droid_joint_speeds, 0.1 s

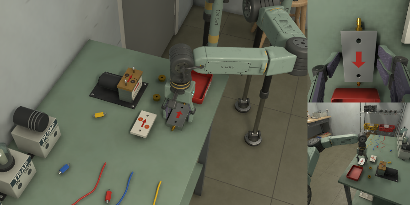R joints -11 101 83 98 79 95 -66, 624 -322 20, 0 0 -100, -38 -93 0, 69. Torso joints 589. Base. Camera 1483 -398 1057, -66 0 -75, 1 100 -2

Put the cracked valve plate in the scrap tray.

[0.02, 0.08, -0.08, -0.05, -0.08, 0.07, 0.01, 0.43, 0.001, 0.000, 0.000, 0.00]
